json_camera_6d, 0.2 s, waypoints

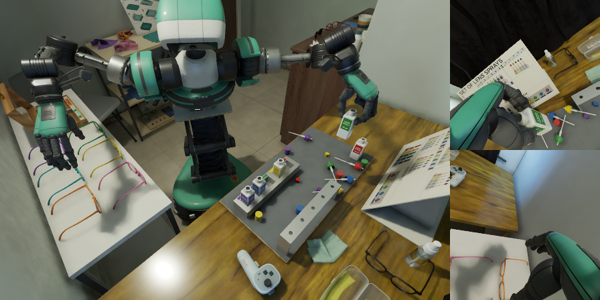R -419 -1 644, 5 71 70, 22 68 -70, 96, tips 15 -12 123, 21 106 124, 4 106 125, -13 107 122, -28 104 102. L 378 -98 680, 5 71 70, -73 -45 51, 29, tips 15 -23 124, 23 -66 126, 6 -67 125, -10 -41 59, -21 -41 54. Base. Camera 706, -5 -71 -70
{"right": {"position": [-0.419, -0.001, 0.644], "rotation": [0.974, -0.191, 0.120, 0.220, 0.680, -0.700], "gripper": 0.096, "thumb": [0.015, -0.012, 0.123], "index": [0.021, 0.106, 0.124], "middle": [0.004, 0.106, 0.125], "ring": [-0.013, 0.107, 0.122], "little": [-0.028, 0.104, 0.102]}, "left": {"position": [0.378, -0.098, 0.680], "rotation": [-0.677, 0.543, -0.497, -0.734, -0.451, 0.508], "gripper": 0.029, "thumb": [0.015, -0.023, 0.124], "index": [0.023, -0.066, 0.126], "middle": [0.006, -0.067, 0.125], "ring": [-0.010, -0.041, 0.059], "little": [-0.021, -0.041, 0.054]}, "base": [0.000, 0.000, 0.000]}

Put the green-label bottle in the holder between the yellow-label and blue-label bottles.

{"right": {"position": [-0.420, -0.001, 0.643], "rotation": [0.974, -0.192, 0.119, 0.219, 0.679, -0.701], "gripper": 0.096, "thumb": [0.015, -0.012, 0.123], "index": [0.021, 0.106, 0.124], "middle": [0.004, 0.106, 0.125], "ring": [-0.013, 0.107, 0.122], "little": [-0.028, 0.104, 0.102]}, "left": {"position": [0.308, -0.085, 0.669], "rotation": [-0.656, 0.557, -0.510, -0.753, -0.437, 0.491], "gripper": 0.014, "thumb": [0.017, -0.045, 0.118], "index": [0.022, -0.054, 0.122], "middle": [0.006, -0.057, 0.122], "ring": [-0.010, -0.041, 0.057], "little": [-0.021, -0.041, 0.053]}, "base": [0.000, 0.000, 0.000]}
